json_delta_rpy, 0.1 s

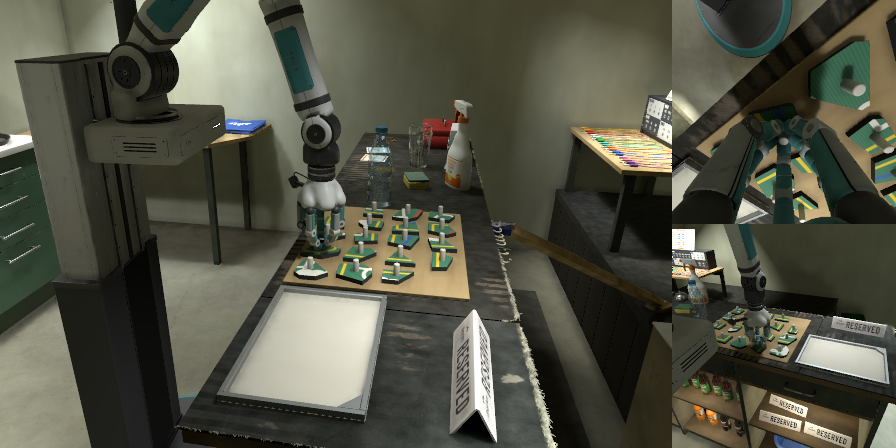R 462 -65 38, 0 0 -100, 100 -10 0, 8, tips 0 -12 146, 11 -4 147, 7 9 146, -7 9 147, -11 -4 147. Base. Camera 614 -1094 505, -11 92 -38, 99 12 0

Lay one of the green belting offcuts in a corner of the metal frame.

{"arm": {"position": {"x": -0.4, "y": -0.8, "z": 8.9}, "grip": 0.00}}
